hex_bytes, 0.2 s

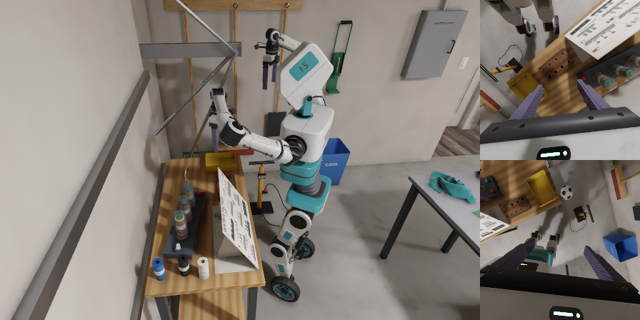R 172 564 1575, 0 100 0, 45 0 89, 128. L -100 769 1270, 0 100 0, -39 1 -92, 88. Base. Camera 1105, 0 57 82, 100 -1 0

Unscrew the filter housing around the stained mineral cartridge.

80080080080080080000073DA079167EB8087865DC800800800
